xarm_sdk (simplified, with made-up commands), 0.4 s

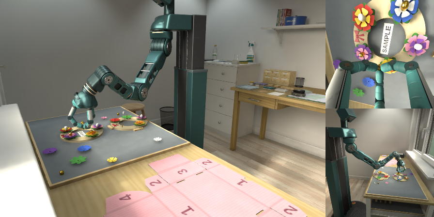R 577 299 61, 13 2 -99, -97 23 -13, 8, tips 0 -13 137, 10 6 137, -10 6 137. Base. Camera 661 1282 416, -40 -87 -28, -91 42 0
arm.set_servo_cartesian([576.7, 299.1, 61.4, -172.8, 2.9, -102.8])
arm.set_gripper_position(43)
arm.move_thumb(0.0, -13.2, 136.6)
arm.move_index(10.0, 5.8, 136.6)
arm.move_middle(-9.9, 5.7, 136.9)
base.move(0.0, 0.0, 0.0)

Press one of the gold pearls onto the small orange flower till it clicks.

arm.set_servo_cartesian([483.4, 311.1, 47.7, -178.4, 0.9, -115.6])
arm.set_gripper_position(20)
arm.move_thumb(0.0, -12.2, 135.9)
arm.move_index(8.1, 4.8, 135.2)
arm.move_middle(-7.9, 4.7, 135.4)
